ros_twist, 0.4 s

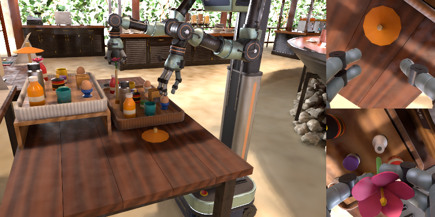R 579 -226 979, 0 0 -100, 87 -50 0, 3, tips 0 -13 129, 12 7 130, -12 7 130. L 457 250 965, 19 1 -98, -84 -51 -17, 49, tips 0 34 145, 12 -32 147, -12 -33 147. Base. Camera 817 1112 1259, -34 -86 -37, -93 36 3

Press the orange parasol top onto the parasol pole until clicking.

right_twist: {linear: {x: 0.005, y: 0.002, z: -0.100}, angular: {x: 0.00, y: 0.00, z: 0.02}}
right_gripper: {position: 0.000}
right_thumb: {thumb_x: 0.000, thumb_y: 0.000, thumb_z: 0.000}
right_index: {index_x: 0.000, index_y: 0.000, index_z: 0.000}
right_middle: {middle_x: 0.000, middle_y: 0.000, middle_z: 0.000}
left_twist: {linear: {x: 0.063, y: -0.025, z: -0.193}, angular: {x: -0.02, y: 0.26, z: 0.01}}
left_gripper: {position: 0.032}
left_thumb: {thumb_x: 0.000, thumb_y: 0.003, thumb_z: 0.000}
left_index: {index_x: 0.000, index_y: -0.003, index_z: 0.000}
left_middle: {middle_x: 0.000, middle_y: -0.004, middle_z: 0.000}
cmd_vel: {linear: {x: 0.000, y: 0.000}, angular: {z: 0.000}}
